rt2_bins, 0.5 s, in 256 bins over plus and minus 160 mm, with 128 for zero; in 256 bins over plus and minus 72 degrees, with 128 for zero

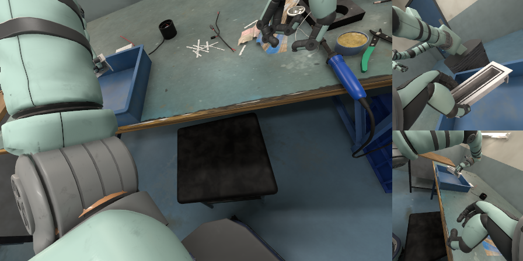R 474 171 165, -36 -4 -93, -5 100 -2, 10, tips 14 24 91, 14 56 91, 5 36 62. L 280 616 130, -26 -2 -97, 15 99 -6, 32, tips 12 -16 104, 17 -61 105, 4 -61 105. Camera 258 64 356, 17 54 -83, 67 -68 -30

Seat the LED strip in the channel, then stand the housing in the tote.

0 128 128 128 128 128 128 224 128 128 128 128 128 128 128 128 128 125 132 120 129 128 128 201 128 128 128 128 128 128 128 128 128
